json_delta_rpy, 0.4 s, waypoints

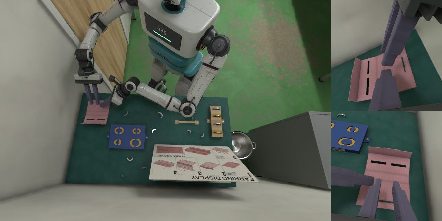R 568 -166 60, 54 41 -73, 60 -80 0, 25. L 552 -122 48, 66 -47 -59, -74 -56 -38, 0. Base. Camera 560 337 892, -24 -17 -96, -62 78 2

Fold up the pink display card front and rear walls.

{"right": {"position": {"x": 10.6, "y": 7.3, "z": -17.9}, "rotation": {"roll": -0.9, "pitch": 0.4, "yaw": -0.1}}, "left": {"position": {"x": -3.2, "y": 2.5, "z": 10.0}, "rotation": {"roll": -5.5, "pitch": 7.2, "yaw": -0.3}, "grip": 0.31}}
